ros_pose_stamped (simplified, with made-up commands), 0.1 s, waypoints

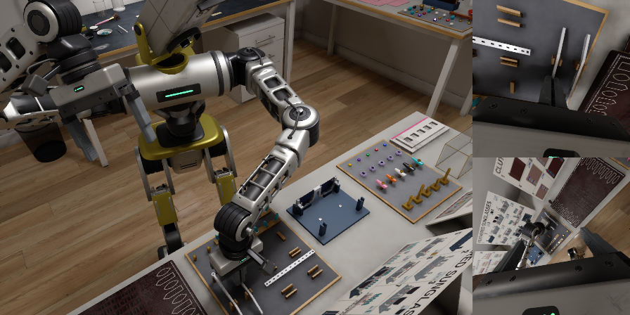R 431 -152 433, 40 19 -90, -36 -87 -34, 110. L 520 12 43, 1 0 -100, 28 -96 0, 3. Base. Camera 935 -95 799, -72 21 -66, 32 94 -5
right_pose: {position: {x: 0.4307, y: -0.1521, z: 0.4327}, orientation: {x: -0.950, y: 0.215, z: -0.180, w: 0.138}}
right_gripper: {position: 0.1100}
left_pose: {position: {x: 0.5200, y: 0.0119, z: 0.0433}, orientation: {x: 0.990, y: 0.139, z: 0.002, w: 0.000}}
left_gripper: {position: 0.0028}
base: {forward: 0.0000, left: 0.0000, turn_left: 0.000}

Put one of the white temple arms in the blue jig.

right_pose: {position: {x: 0.4305, y: -0.1521, z: 0.4332}, orientation: {x: -0.950, y: 0.215, z: -0.180, w: 0.138}}
left_pose: {position: {x: 0.5203, y: 0.0115, z: 0.0438}, orientation: {x: 0.990, y: 0.143, z: -0.002, w: 0.001}}
left_gripper: {position: 0.0001}
base: {forward: 0.0003, left: -0.0001, turn_left: 0.000}
